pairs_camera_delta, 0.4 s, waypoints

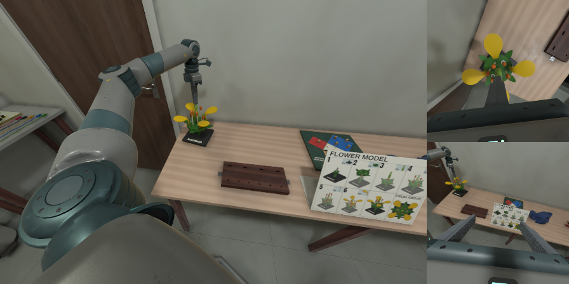R 466 77 -34, 4 -10 99, 100 1 -4, 128. L -103 -232 819, 0 71 70, 44 63 -64, 0. Base. Head 39 44. Camera 1512, 0 -72 -70

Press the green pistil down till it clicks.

R: position x=+1 y=+0 z=+0 rotation rx=+0.1 ry=+0.0 rz=+0.0 | L: position x=-1 y=+13 z=+13 | base forward=+0 left=+0 turn_left=+0.0
